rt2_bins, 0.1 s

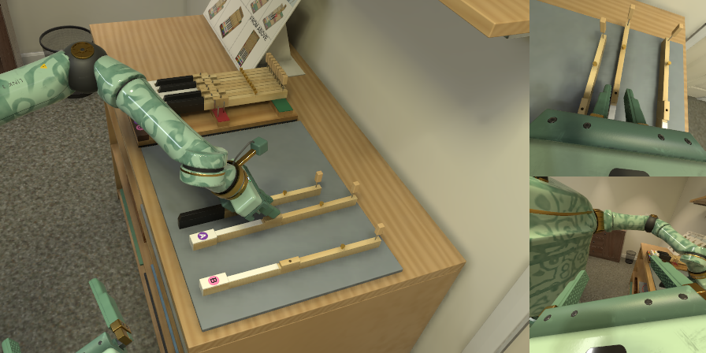R 395 -62 241, -41 91 -7, 83 41 38, 110. L 720 268 75, 65 20 -73, 29 -96 0, 24. Base. Camera 552 -405 814, 16 71 -69, 99 -12 10

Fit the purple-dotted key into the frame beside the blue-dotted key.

0 128 128 128 128 128 128 0 128 128 123 128 128 128 199 128 128 128
